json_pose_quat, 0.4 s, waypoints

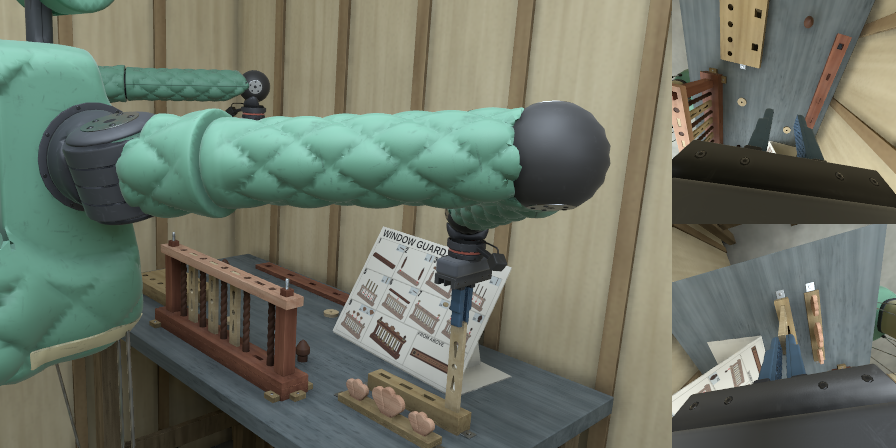R 670 -375 220, 0 0 -100, -100 0 0, 8. L 802 482 393, 0 0 -100, 100 0 0, 30. Base. Camera -320 -1099 666, 66 72 -22, 74 -67 5
{"right": {"position": [0.670, -0.375, 0.220], "rotation": [0.001, 0.708, -0.706, 0.002], "gripper": 0.008}, "left": {"position": [0.802, 0.482, 0.393], "rotation": [0.001, -0.707, -0.708, 0.000], "gripper": 0.030}, "base": [0.000, 0.000, 0.000]}

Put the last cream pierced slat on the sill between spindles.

{"right": {"position": [0.622, -0.257, 0.317], "rotation": [0.000, 0.709, -0.706, 0.000], "gripper": 0.000}, "left": {"position": [0.802, 0.483, 0.393]}}
